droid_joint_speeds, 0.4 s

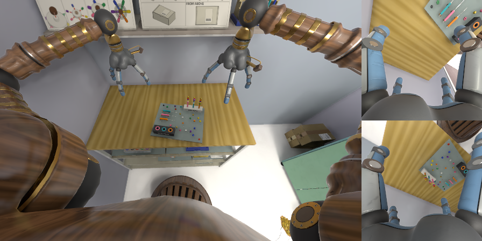R joints 38 97 -80 106 99 -97 -21, 642 -115 1198, 0 0 -100, 0 100 0, 195, tips 0 -110 179, 141 0 162, 0 109 179, -141 0 162. L joints 69 90 -82 108 92 -97 129, 628 423 1140, 0 0 -100, 0 -100 0, 195, tips 0 110 179, 110 0 179, 0 -110 179, -110 0 179. Torso joints 388. Base. Camera 106 15 1618, 53 10 -84, 19 -98 0

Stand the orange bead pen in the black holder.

[0.00, -0.01, -0.01, 0.01, -0.02, 0.01, 0.00, 0.01, 0.000, 0.015, 0.000, 0.000, 0.000, 0.000, 0.000, -0.015, 0.000, 0.000, 0.000, 0.000, 0.00, -0.01, -0.01, 0.01, -0.01, 0.01, 0.00, 0.01, 0.000, -0.015, 0.000, -0.015, 0.000, 0.000, 0.000, 0.015, 0.000, 0.015, 0.000, 0.000, 0.000, 0.000, 0.000, 0.000]
